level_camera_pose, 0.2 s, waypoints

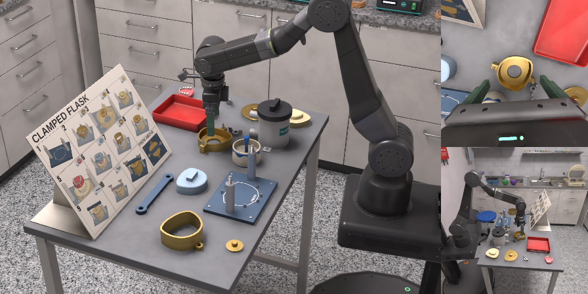R -28 985 1630, 0 100 0, 11 0 99, 110. Camera 1063, 0 55 83, 100 1 0
R493746658500600500511500599110

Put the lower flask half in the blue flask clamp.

R493748658500600500511500599110
